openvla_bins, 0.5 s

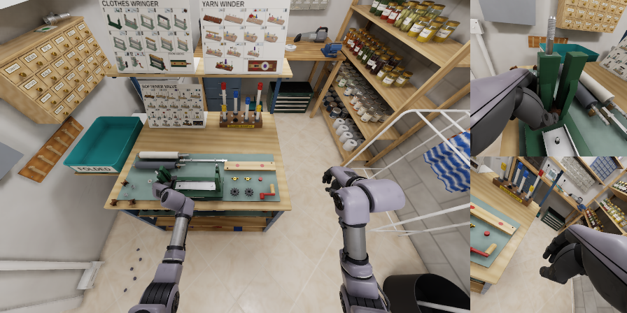R 357 110 606, 2 53 85, 14 -84 52, 16, tips 15 31 124, 22 63 125, 5 62 125, -11 40 66, -27 38 59. L -359 139 831, 0 -10 99, 100 3 0, 23, tips 15 -26 124, 22 -64 125, 5 -63 125, -12 -43 56, -28 -40 51. Base. Head 0 55. Camera 852, 0 -57 -82

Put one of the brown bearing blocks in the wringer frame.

128 128 128 128 128 128 42 128 128 128 128 128 128 128 128 128 128 128 128 128 128 128 128 129 129 128 128 128 58 127 137 130 128 124 128 128 122 130 128 128 128 128 128 128 128 128 128 128 128
